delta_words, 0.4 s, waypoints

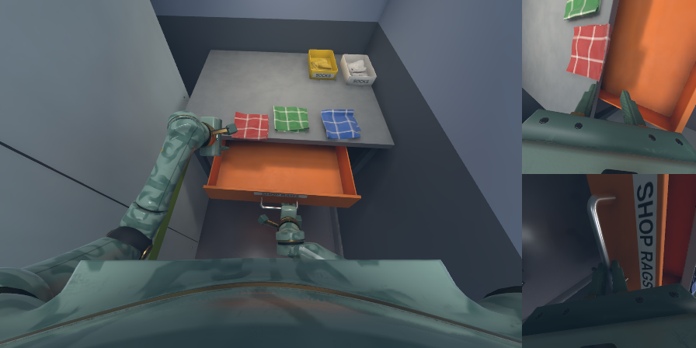R 96 654 221, 7 71 70, 4 -70 71, 12. L -125 472 407, 25 79 55, -5 58 -81, 43. Base. Head 0 60. Camera 1358, 0 87 50, 100 0 0

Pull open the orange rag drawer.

R left 2 near 18 tipnear 2 tipleft 1 close 12 L right 0 E499500
